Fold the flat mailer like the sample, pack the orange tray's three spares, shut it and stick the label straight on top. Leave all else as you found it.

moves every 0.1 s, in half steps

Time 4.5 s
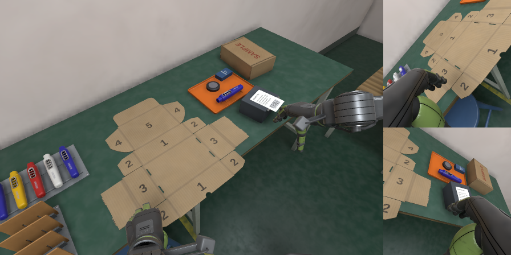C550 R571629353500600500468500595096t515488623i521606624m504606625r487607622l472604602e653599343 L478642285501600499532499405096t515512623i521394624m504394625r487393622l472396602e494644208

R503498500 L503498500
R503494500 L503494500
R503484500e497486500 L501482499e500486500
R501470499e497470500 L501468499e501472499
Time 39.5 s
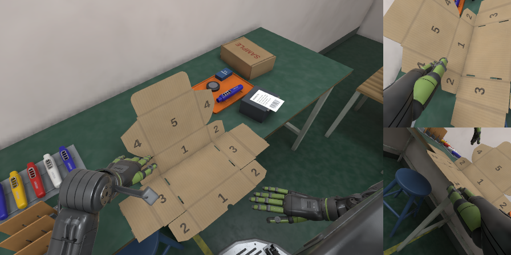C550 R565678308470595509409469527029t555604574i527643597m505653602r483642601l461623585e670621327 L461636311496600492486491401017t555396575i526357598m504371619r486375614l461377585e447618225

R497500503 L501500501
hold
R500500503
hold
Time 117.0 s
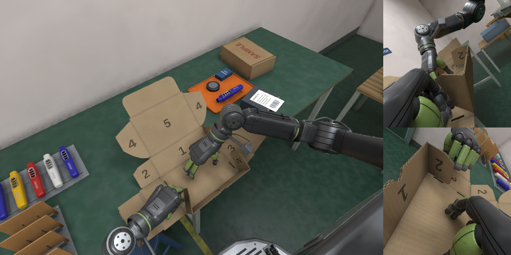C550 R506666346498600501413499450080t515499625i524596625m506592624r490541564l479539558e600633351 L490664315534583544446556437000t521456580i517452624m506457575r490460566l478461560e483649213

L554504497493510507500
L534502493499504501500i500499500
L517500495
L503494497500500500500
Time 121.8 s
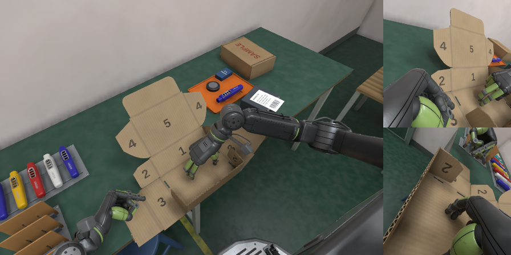C550 R506666346498600501413499451080t515499625i524596625m506592624r490541564l479539558e600633351 L462651311578551536545494411000t521456580i517453624m506457575r490460566l478461560e471638206

L488520522504456463500
L494514514502472476500
hold
hold
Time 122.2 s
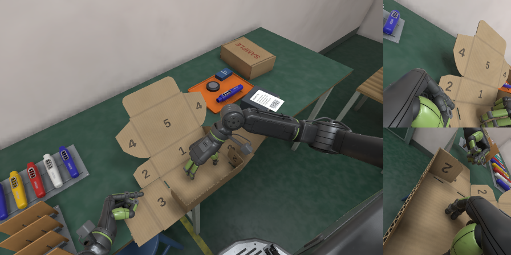C550 R506666346498600501413499451080t515499625i524596625m506592624r490541564l479539558e600633351 L460654315575532557564483425000t521456580i517453624m506457575r490460566l478461560e478642205

L501498501
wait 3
L501498501
hold
hold
L501498501i500498501
Lt499499508i499490503m500500504
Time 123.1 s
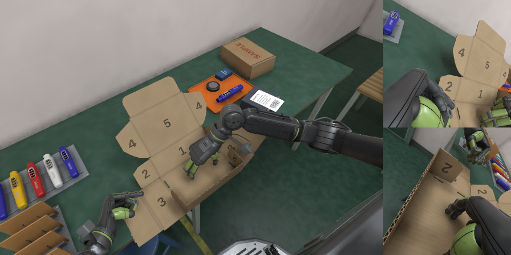C550 R506666346498600501413499451080t515499625i524596625m506592624r490541564l479539558e600633351 L460654315575533557564483425000t521456580i517452625m506457575r490460566l478461560e478642205

Lt498507527i500476505m500498520
Lt495530542i501459503m499478542l501500500
Lt495553533i505455498m500445544
Lt496548516i505470497m501446529
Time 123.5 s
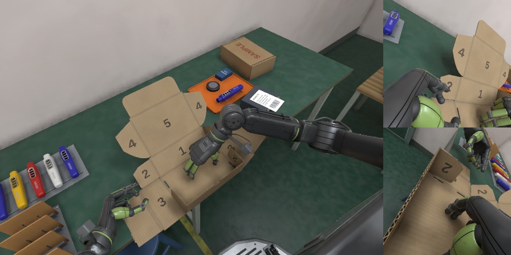C550 R506666346498600501413499451080t515499625i524596625m506592624r490541564l479539558e600633351 L460654315575533557564483425062t516493624i519408628m505423623r490460566l478461560e477642205

Lt498528502i506480496m502461509
Lt500510499m501482500
Lt500504499i502494498
hold
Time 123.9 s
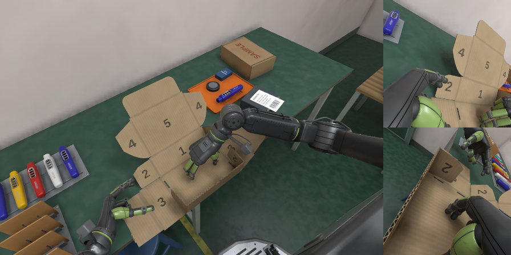C550 R506666346498600501413499451080t515499625i524596625m506592624r490541564l479539558e600633351 L460654315575533557564483425096t515511623i524395624m506395625r490460566l478461560e477642205

hold
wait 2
Lt512495502i500494498m500497500r500500501
Lt544466499i501482491m500486498r500501513l500500502
Lt559435482i502474484m499477494r497477546l497494527
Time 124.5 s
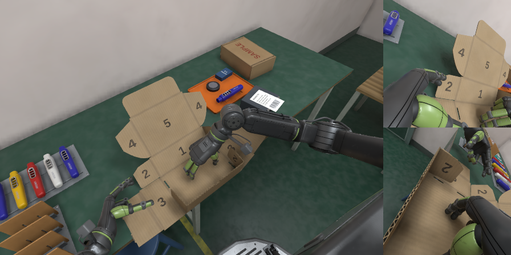C550 R506666346498600501413499451080t515499625i524596625m506592624r490541564l479539558e600633351 L460654315575533557564483425096t544495625i525383619m506385625r490461574l479461562e477642205

Lt544412462i502471478m498465485r493427549l488461544
Lt499413452i501481484m498471483r493397515l477428528
Lm499481487r495417485l481427501
Lt481476486i500497496m500491492l494456487
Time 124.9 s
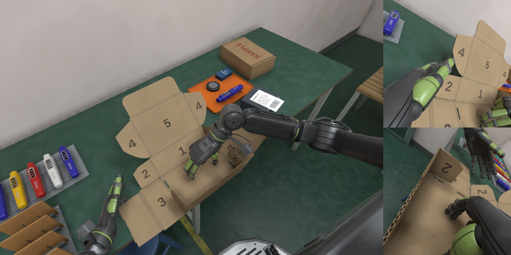C550 R506666346498600501413499451080t515499625i524596625m506592624r490541564l479539558e600633351 L460654315575533557564483425029t562400576i526360601m504351607r482360602l458389595e477642205

Lt494497500i497507507m500502502r500491492l500489493
Lt497511508i492535523m499537519r501518513l501503502
Lt490525512i491569528m500586509r504565520l506533513
Lt479538509i495578516m501594472r506596490l515567497
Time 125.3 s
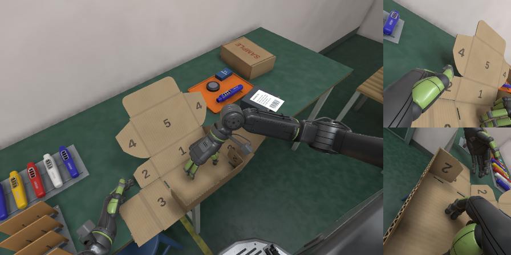C550 R506666346498600501413499451080t515499625i524596625m506592624r490541564l479539558e600633351 L460654315575533557564483425000t552415587i517407627m504414624r485400619l462404602e477642205

Lt469545497i499559502m502565453r506579454l517569469
Lt475533494i501530496r503539453l510543457
Lt485520495i500510498l505512472
Li500504499m501502493r501501493l504500491
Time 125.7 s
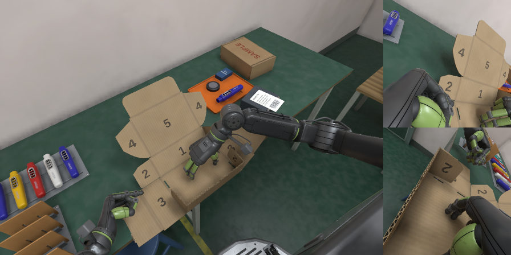C550 R506666346498600501413499451080t515499625i524596625m506592624r490541564l479539558e600633351 L460654315575533557564483425000t524454582i517450625m506456578r490460571l477462563e477642205

L500498503500500503500t497502499m500501495r500500495l501499496
L493488501502512523500t498501499m500500497
L483476499501526545500
L479470498500534557500t499501499l500500499
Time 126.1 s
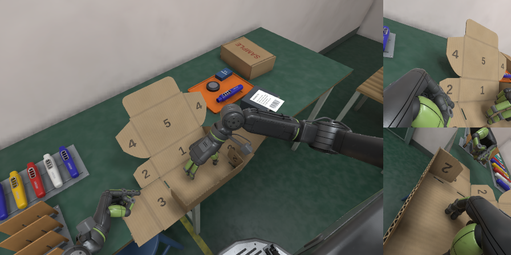C550 R506666346498600501413499451080t515499625i524596625m506592624r490541564l479539558e600633351 L457651314573549548556497417000t522455581i517451625m506456575r490460566l478461560e473640206

L482472498502536558500t499501499
L482474498503534557500
L480476502502534558500t499500500
L472494517498534551500
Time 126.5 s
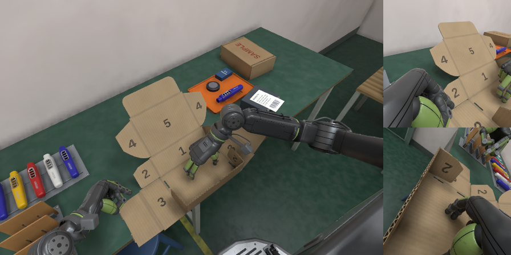C550 R506666346498600501413499450080t515499625i524596625m506592624r490541564l479539558e600633351 L452648314556577532529518406000t521456580i517452625m506456575r490460566l478461560e463633209

L463518534494534544500
L451544553489534535500
L447562567485530528500
L462562565492524521500
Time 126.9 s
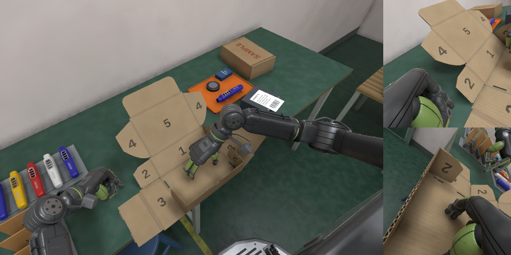C550 R506666346498600501413499450080t515499625i524596625m506592624r490541564l479539558e600633351 L441659325541590513501513401000t521456580i517452625m506456575r490460566l478461560e455630228

L486552553504516516500
L514536536515508508500
L536520521521500500500
L541508512519500497500
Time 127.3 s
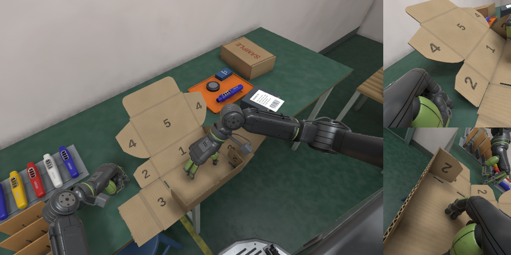C550 R506666346498600501413499450080t515499625i524596625m506592624r490541564l479539558e600633351 L444666332539590520495524403000t521456580i517452625m506456575r490460566l478461560e458634236

L538500509510502496500
L531494504506504497500
L527492494507504499500
L532486479520508504500
